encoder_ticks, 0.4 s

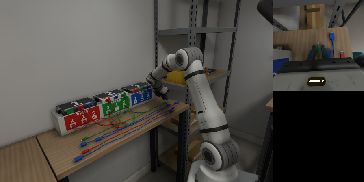R joints 40 26 95 -44 55 95, 430 -478 45, -22 -56 -80, -94 35 1, 19. Torso joints 309. Camera 94 611 481, 44 -84 -31, -89 -45 -5
2505,2347,3123,1549,2673,3130,19,309

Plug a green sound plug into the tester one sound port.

2505,2348,3127,1547,2668,3133,19,309
